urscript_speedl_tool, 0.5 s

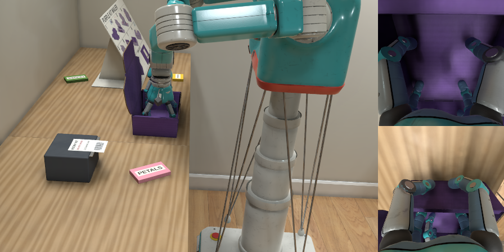R -73 598 1393, -4 100 -6, 68 -2 -73, 43, tips 0 -22 123, 24 0 123, 0 35 123, -34 0 123. L -60 619 1261, 0 100 0, -72 0 -69, 96, tips 0 54 123, 54 0 123, 0 -55 123, -54 0 123. Base. Camera 1433, 3 45 89, 100 -6 0

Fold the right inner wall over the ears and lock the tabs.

speedl(in_tool([0.001, -0.003, 0.002, -0.20, -0.23, 0.01]), a=5) # right
rq_move(186) # right
set_thumb([0.000, 0.015, 0.000]) # right
set_index([-0.014, 0.000, 0.000]) # right
set_middle([0.000, 0.002, 0.002]) # right
set_ring([0.000, 0.000, 0.000]) # right
speedl(in_tool([0.000, 0.000, 0.000, 0.00, 0.00, 0.00]), a=5) # left
rq_move(63) # left
set_thumb([0.000, 0.000, 0.000]) # left
set_index([0.000, 0.000, 0.000]) # left
set_middle([0.000, 0.000, 0.000]) # left
set_ring([0.000, 0.000, 0.000]) # left
set_base([0.000, 0.000, 0.000])
